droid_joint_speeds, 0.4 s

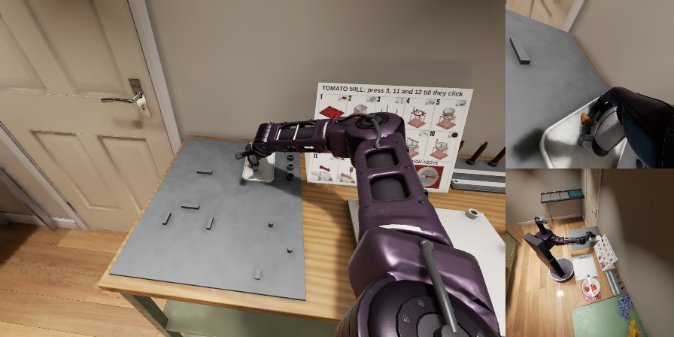R joints 89 60 -114 77 62 -39 57, 579 -404 12, 0 0 -100, 94 -34 0, 6, tips 15 25 90, 15 50 92, 5 37 60, -8 34 53, -18 33 48. Torso joints 660. Base. Head -37 42. Camera 117 -54 528, 59 -45 -67, -61 -79 0

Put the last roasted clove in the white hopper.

[0.07, 0.03, 0.02, 0.05, 0.04, -0.07, -0.06, 1.00, 0.000, 0.003, -0.001, 0.000, -0.003, -0.001, 0.000, 0.000, -0.008, 0.000, 0.000, -0.007, 0.002, 0.001, -0.006, 0.000, 0.000, 0.000, 0.000, 0.00, 0.00]
